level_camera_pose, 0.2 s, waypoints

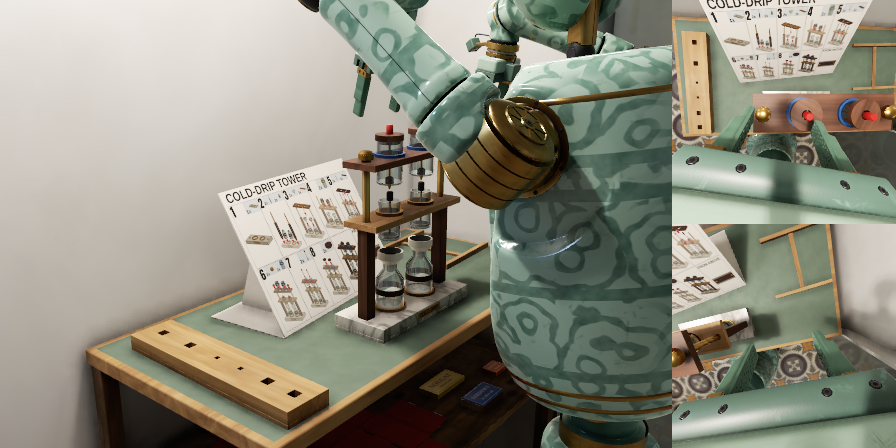R 336 186 1533, -14 98 11, 65 0 76, 71. L 72 136 1237, -19 94 28, 80 -1 60, 73. Base. Camera 564, 0 27 96, 100 2 0
R584546633486598511565500576071 L518534559481594528580499560073 B500500500

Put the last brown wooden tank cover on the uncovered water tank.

R584546633487599511565500576071 L509535549483596523577498564073
